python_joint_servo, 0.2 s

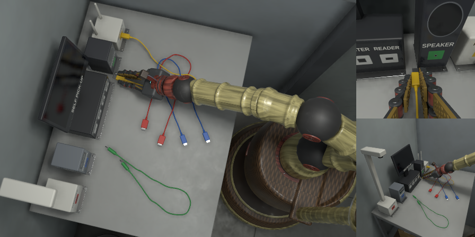R joints 4 -28 79 76 131 1 43, 706 -38 28, 80 -3 -60, 1 -100 7, 15. Torso joints 27. Camera 393 317 1491, 6 -19 -98, -94 -33 0
arm.servo_j([0.064, -0.483, 1.385, 1.319, 2.282, 0.023, 0.759])
arm.gripper.move(0.015)
torso.move(0.027)

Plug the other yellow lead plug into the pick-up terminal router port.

arm.servo_j([0.063, -0.473, 1.360, 1.336, 2.280, 0.024, 0.762])
arm.gripper.move(0.000)
